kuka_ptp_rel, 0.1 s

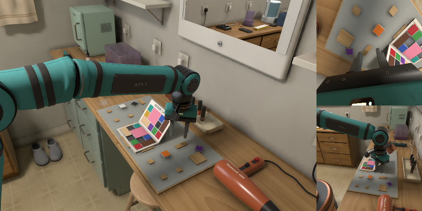R joints -15 12 94 0 75 -47, 746 179 85, 0 0 -100, -88 48 1, 39. Base. Camera 393 -462 663, 32 78 -53, 93 -37 3

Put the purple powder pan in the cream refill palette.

PTP_REL {A1 0.75, A2 1.56, A3 -1.41, A4 -0.01, A5 -0.14, A6 2.66}
